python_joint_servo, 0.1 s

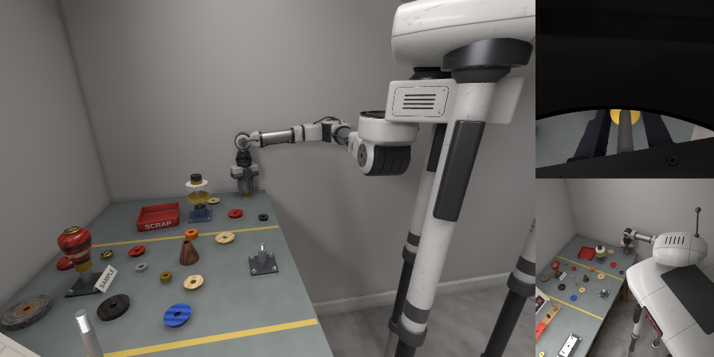R joints 59 92 -95 95 -88 85 -110, 766 -113 19, 0 0 -100, -57 -82 0, 34. Torso joints 635. Base. Camera 192 670 421, 48 -81 -33, -87 -50 -2
arm.servo_j([1.037, 1.607, -1.661, 1.656, -1.539, 1.478, -1.923])
arm.gripper.move(0.034)
torso.move(0.635)
base.move(0.000, 0.000, 0.000)

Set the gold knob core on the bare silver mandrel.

arm.gripper.move(0.019)
